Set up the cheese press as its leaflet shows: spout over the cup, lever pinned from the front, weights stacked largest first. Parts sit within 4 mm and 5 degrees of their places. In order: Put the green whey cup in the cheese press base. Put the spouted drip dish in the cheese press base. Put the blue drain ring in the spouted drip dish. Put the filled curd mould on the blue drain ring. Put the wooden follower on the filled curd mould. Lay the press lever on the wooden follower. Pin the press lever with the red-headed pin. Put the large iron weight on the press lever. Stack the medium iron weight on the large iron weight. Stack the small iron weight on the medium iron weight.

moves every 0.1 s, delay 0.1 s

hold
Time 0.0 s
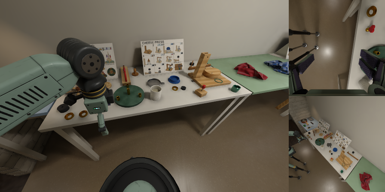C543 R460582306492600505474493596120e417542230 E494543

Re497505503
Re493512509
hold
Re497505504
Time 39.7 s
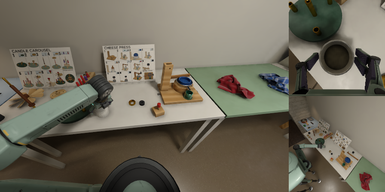C543 R434611345461587531563500577098e409560249 E494543

R500501500
hold
hold
hold
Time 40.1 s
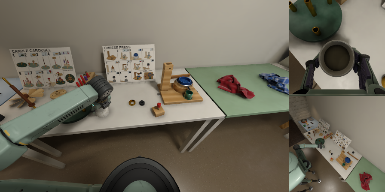C543 R433611345461587531563500577074e409561249 E494543

hold
hold
R501490498
R504478495
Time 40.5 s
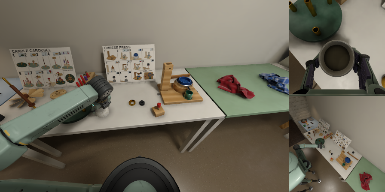C543 R434611345461587531563500577074e409561249 E494543

R511468487
R520461481
R531462483500500500500
R542465489
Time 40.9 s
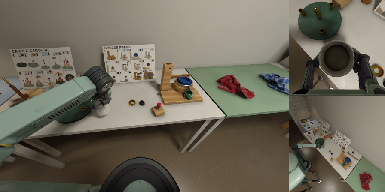C543 R440597339461587532564500577074e410554247 E494543

R549470497500500500500
R553473502
R554478507500501500500
R556481511500502500500
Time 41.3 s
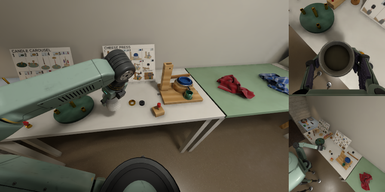C543 R461584337461587532564500577074e415542257 E494543

R556483514500505500500e522482550
R556484515500509499500e521496554
R555487517500513499500e523497549
R556488519500515500500e527491542
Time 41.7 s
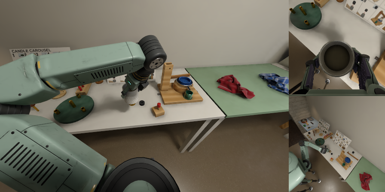C543 R485577343465587535571500571074e425534278 E494543

R556489520501517500500e528496541
R554490520501518499500e526509544
R553492522500520499500e527509541
R555493524500522500500e529504535
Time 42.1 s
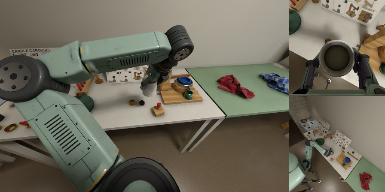C543 R509573352475587543586500550074e437533297 E494543

R555493526501522500500
R552495526501522499500e529507528
R552495527501523499500e529520534
R552497529501523499500e530522532
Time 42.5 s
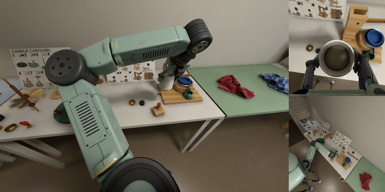C543 R532571363490587548598500520074e451535312 E494543

R552498531501522500500e532515526
R550499532501521500500
R548501534501521499500
R545503537501519499500
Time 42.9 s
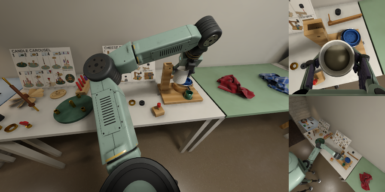C543 R555570376506587548599501487074e465542324 E494543

R541506540502517499500
R536509542501515499500
R524513540501512499500
R513516533501509499500
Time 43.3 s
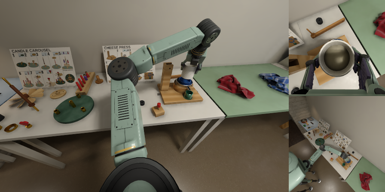C543 R572574393518588545593500464074e480547331 E494543

R505517521502505499500
R501515509
R499509503501500500500
hold
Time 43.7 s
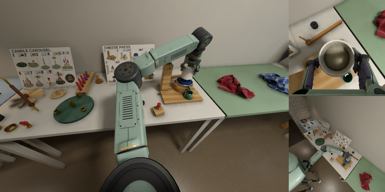C543 R575581400521587545591500458074e484553333 E494543

hold
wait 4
R499500499
R499503499
R499505500
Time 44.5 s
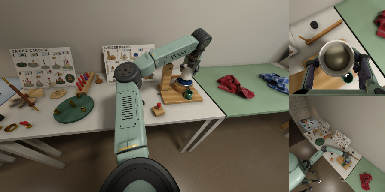C543 R575581400521587545591500458074e484553333 E494543

R499505500499500501500
R499504500
R499505499
R499505499
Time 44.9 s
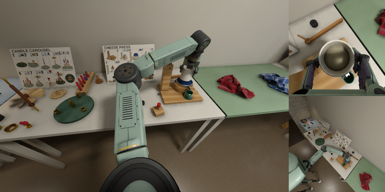C543 R574584400520587544591500458074e484554334 E494543

R499505500
R500505500
R500505500
R500505499
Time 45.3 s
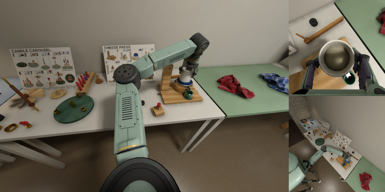C543 R574586400520587545591500458074e483555334 E494543

R500506499
R500505500
R500504500
R500504500
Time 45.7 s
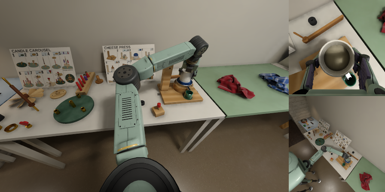C543 R574589400520587544591500458074e482556334 E494543

R500505500
R499505499
R499503499
hold
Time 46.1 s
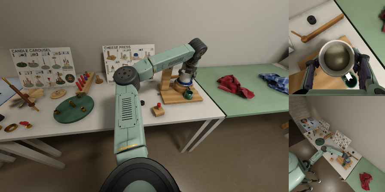C543 R574591400520587545591500458074e482557334 E494543

hold
R500501500499500500516
hold
hold
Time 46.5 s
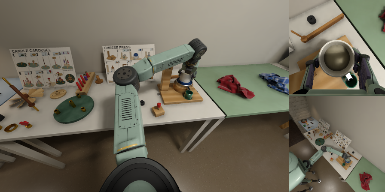C543 R574592400521587544591500458076e482557334 E494543

hold
hold
hold
R499497499
R497489494
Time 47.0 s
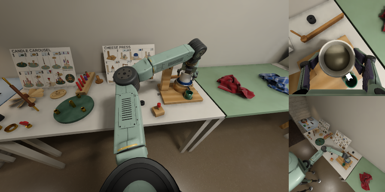C543 R574592400520587544591500458090e482558334 E494543

R495479489
R494473486
R493468486
R491465486500499501500e496485494
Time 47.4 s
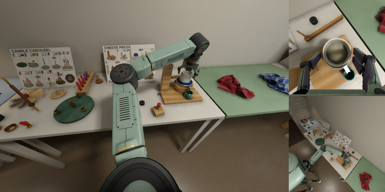C543 R572584396521587544591500458090e480553333 E494543

R487459489500497500460
R481455494500496500500
R473455500500495500500
R462460504500493500500
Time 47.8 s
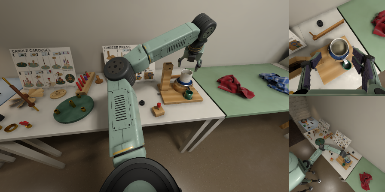C543 R566566392519587545592500461085e477545330 E494543

R452471508500492500500
R446480509500492501500
R443487510500491500500
R444493510500490500500
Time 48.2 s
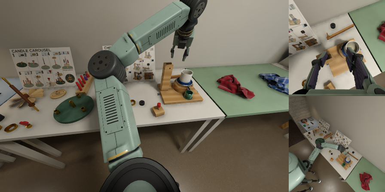C543 R546553394514587547596500472051e468539324 E494543

R443497511500490500500
R442500511500490501500e474505489
R442503511500489501500
R441505511499488500500
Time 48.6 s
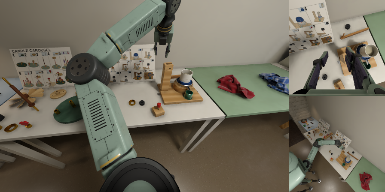C543 R522551399507587549599500486050e456540318 E494543

R443507511500488500500
R444508511500489501500
R444510511500489501500
R442512511500488500500
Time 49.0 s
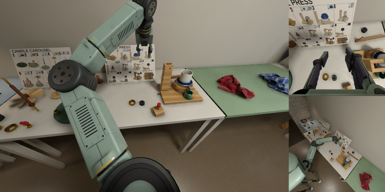C543 R496554404498587549600500503050e446542313 E494543

R442513511500488500500
R443514511500488500500
R445515511500489501500
R444517511500489501500e489512495
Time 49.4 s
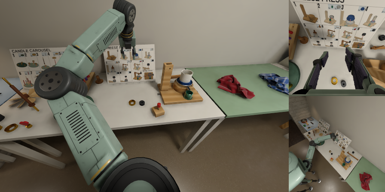C543 R472559409490587548598500520050e439545308 E494543

R444518511501489500500
R447519511501490500500
R445521511500489501500
R447522511500490501500
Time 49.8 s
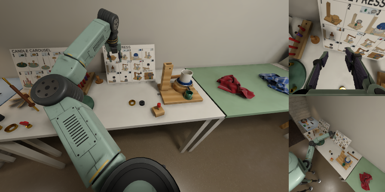C543 R447567414483587546593500536050e434550306 E494543

R448523511501491500500
R449525511501491500500
R450528511501492501500
R454532511500493501500
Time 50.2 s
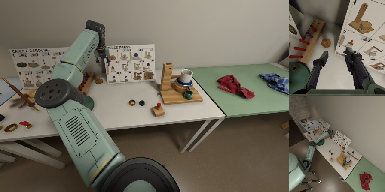C543 R424577418476587543587500549050e434555308 E494543

R459534511500493500500
R470535510501495500500
R481532507501497501500
R491525506
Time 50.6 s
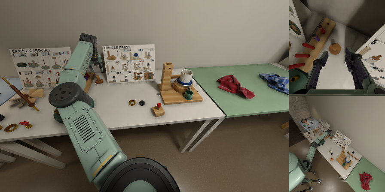C543 R406592423473587540582500557050e435562312 E494543

R497515505
R500507503
hold
hold
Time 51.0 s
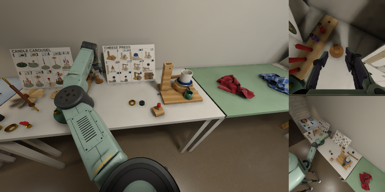C543 R404599425471587540581500558050e436565313 E494543

hold
hold
R498506502
R495513505
R494518508
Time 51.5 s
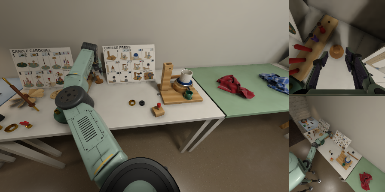C543 R403601425471587540581500558050e436566313 E494543

R494519509501500501500
R495516507
R495512505500500500463
R498507503500500500500
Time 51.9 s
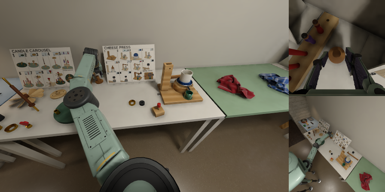C543 R401609429471587540581500558050e439569316 E494543

R500502502
hold
hold
hold
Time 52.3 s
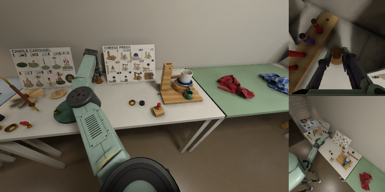C543 R400610429471587541581500558026e440570318 E494543

hold
hold
hold
R500489500
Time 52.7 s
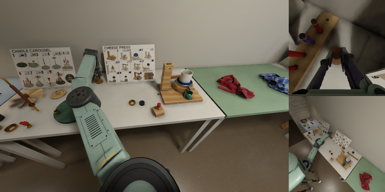C543 R400610429471587541581500558022e440570318 E494543

R501476498
R505462492
R508455484
R512452476
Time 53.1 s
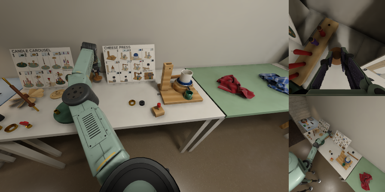C543 R402598427470586541581500558022e440566317 E494543

R517451469
R519455465e479482471
R520457463
R518465466
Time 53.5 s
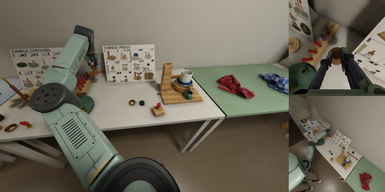C543 R409577413470586541581500558022e430556305 E494543

R516471471
R512478477
R509485484
R505493492
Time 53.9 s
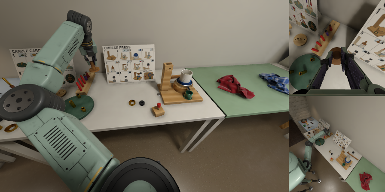C543 R415566402470586541581500558022e425550295 E494543

hold
hold
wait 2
B500498500
B501496500
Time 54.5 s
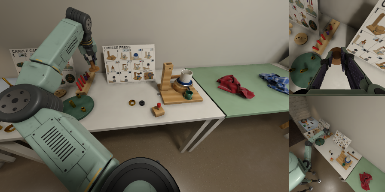C543 R416565401471587541581500558022e425549294 E494543

B501493500
B502490500
B502486500
B503483500
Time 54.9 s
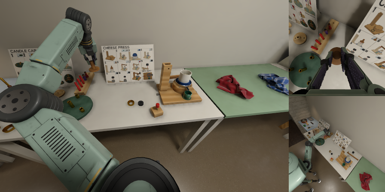C543 R416565401471587541581500558022e425549294 E494543

B503481500
R500500500 B504478500
B504475500
B505473500
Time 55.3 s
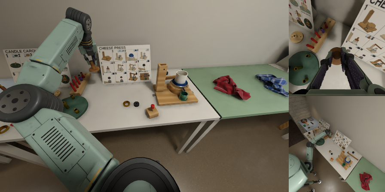C543 R416565401471587541581500558022e425549294 E494543

B505471500
B505469500
B506466500
B506464500
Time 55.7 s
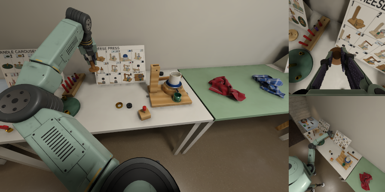C543 R416565401471587541581500558022e425549294 E494543

B506462500
B507460500
B507459500
B507458500
